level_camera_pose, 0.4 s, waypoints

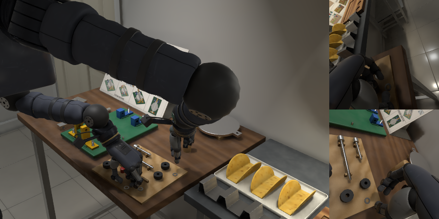R 38 619 903, 0 100 0, -3 0 100, 19, tips 15 30 124, 23 63 125, 7 64 125, -10 40 66, -22 39 59. L -109 682 843, 0 100 0, -88 0 48, 13, tips 17 -27 106, 17 -67 108, 6 -43 74, -10 -40 67, -21 -39 59. Base. Camera 699, 0 46 89, 100 0 0
R509655476500600500497500600019t500500500i500500500m500500500r500500500l500500500 L473671461500600500412500548013t500500500i500500500m500500500r500500500l500500500 B500500500

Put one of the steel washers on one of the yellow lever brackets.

R509655476500600500497500600018l500499500 L473674461500600500412500547012t500498500i500502500m500500501
